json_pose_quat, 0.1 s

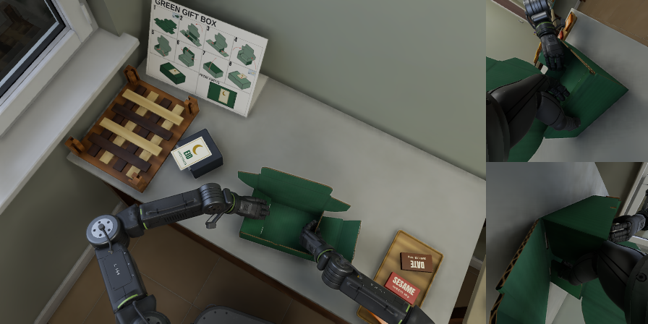R 504 -105 31, 80 -10 -59, -2 98 -18, 0, tips 13 30 104, 18 42 106, 4 40 104, -11 36 101, -24 40 92. L 493 93 57, 32 -9 -94, 0 100 -10, 45, tips 12 -12 105, 17 -70 105, 3 -69 105, -10 -67 102, -23 -68 92. Base. Camera 154 18 1316, 36 12 -93, 31 -95 0
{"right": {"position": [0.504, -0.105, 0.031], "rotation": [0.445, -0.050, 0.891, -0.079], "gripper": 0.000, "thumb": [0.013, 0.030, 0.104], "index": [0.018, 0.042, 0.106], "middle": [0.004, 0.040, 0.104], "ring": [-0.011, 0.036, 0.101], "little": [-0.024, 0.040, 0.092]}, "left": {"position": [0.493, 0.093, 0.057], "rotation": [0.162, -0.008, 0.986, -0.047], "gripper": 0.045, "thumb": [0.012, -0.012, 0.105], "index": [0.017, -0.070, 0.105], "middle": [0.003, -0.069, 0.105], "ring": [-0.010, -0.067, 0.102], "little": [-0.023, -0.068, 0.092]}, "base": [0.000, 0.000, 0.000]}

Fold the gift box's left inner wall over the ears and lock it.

{"right": {"position": [0.504, -0.104, 0.030], "rotation": [0.446, -0.049, 0.890, -0.078], "gripper": 0.001, "thumb": [0.017, 0.049, 0.097], "index": [0.017, 0.032, 0.102], "middle": [0.003, 0.038, 0.103], "ring": [-0.009, 0.032, 0.098]}, "left": {"position": [0.495, 0.096, 0.048], "rotation": [0.227, -0.015, 0.974, -0.002], "gripper": 0.035, "thumb": [0.013, -0.018, 0.104], "index": [0.017, -0.066, 0.105], "middle": [0.003, -0.065, 0.105], "ring": [-0.010, -0.063, 0.102], "little": [-0.023, -0.065, 0.092]}}
